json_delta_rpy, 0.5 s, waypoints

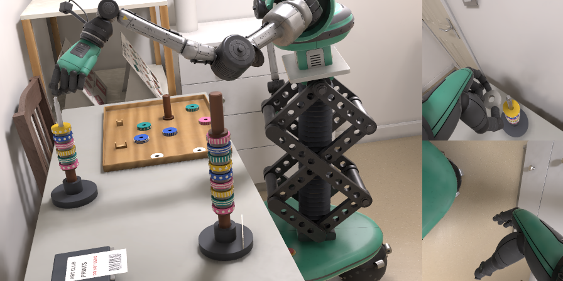R 7 -357 518, -69 16 -70, 60 -42 -68, 96, tips 15 -12 123, 21 106 124, 4 106 125, -13 107 122, -28 104 102. L 654 544 1054, 35 -12 -93, -34 -94 0, 19, tips 17 -22 106, 17 -69 108, 6 -44 65, -10 -42 58, -22 -41 53. Base. Camera 243 1763 1460, 5 -91 -41, -100 -2 -7

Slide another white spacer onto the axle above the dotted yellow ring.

{"right": {"position": {"x": 0.0, "y": -0.1, "z": -0.1}, "thumb": {"thumb_x": 0.0, "thumb_y": 0.1, "thumb_z": 0.0}, "index": {"index_x": 0.0, "index_y": -0.1, "index_z": 0.0}, "ring": {"ring_x": 0.0, "ring_y": -0.1, "ring_z": 0.0}}, "left": {"position": {"x": 31.6, "y": -12.0, "z": -7.4}, "grip": 0.18, "thumb": {"thumb_x": -0.4, "thumb_y": -0.6, "thumb_z": -0.6}, "index": {"index_x": 0.2, "index_y": 2.9, "index_z": -1.0}, "middle": {"middle_x": 0.0, "middle_y": 0.4, "middle_z": 1.7}, "ring": {"ring_x": -0.1, "ring_y": 0.1, "ring_z": 1.2}, "little": {"little_x": 0.4, "little_y": 0.0, "little_z": 0.4}}, "base": {"forward": 0.0, "left": 0.2, "turn_left": 0.0}}
